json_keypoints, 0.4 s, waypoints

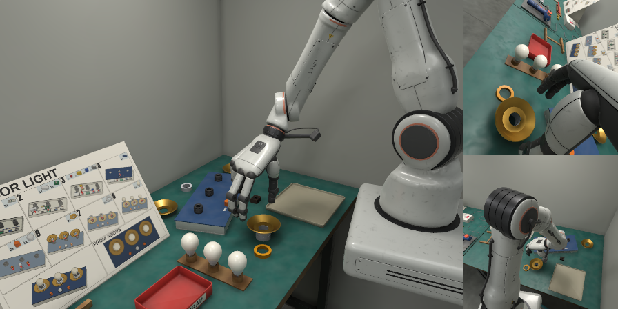R 446 -28 96, 2 2 -100, 39 92 3, 107, tips 21 3 177, 34 131 178, 9 131 178, -14 57 94, -30 56 84. Base. Camera 151 775 594, 39 -84 -37, -91 -41 -1
{"arm": {"points": [443.6, -29.8, 216.1, 421.5, -85.9, 94.5, 471.1, 30.7, 97.8], "thumb": [21.5, 2.8, 176.7], "index": [33.7, 130.6, 178.0], "middle": [8.9, 131.2, 178.0], "ring": [-14.3, 57.0, 93.6], "little": [-30.5, 55.7, 84.4]}, "base": [0.0, 0.0, 0.000]}

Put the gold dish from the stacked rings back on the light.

{"arm": {"points": [433.0, -24.4, 215.5, 411.7, -80.4, 93.5, 455.8, 39.3, 97.6], "thumb": [21.6, 2.2, 176.7], "index": [33.6, 130.6, 178.2], "middle": [8.9, 131.7, 178.0], "ring": [-14.3, 56.8, 93.7], "little": [-30.0, 55.8, 84.9]}, "base": [-0.2, 0.6, 0.000]}
